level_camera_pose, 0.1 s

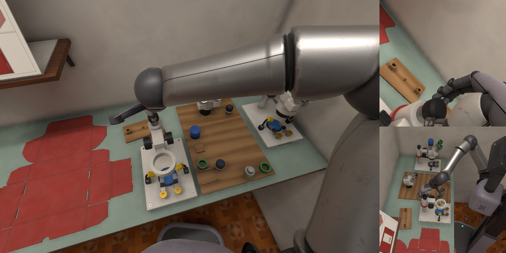R -109 363 303, -2 100 -1, -34 0 94, 22, tips 12 21 104, 21 55 106, 5 56 105, -9 36 47. Base. Camera 589, 0 81 59, 100 0 0
R473591326498600499466500594022t500500500i500500500m500500500r500500500 B500500500

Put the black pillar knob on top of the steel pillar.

R473591326498600501527499596007t505517496i498490497m500493498r500499501
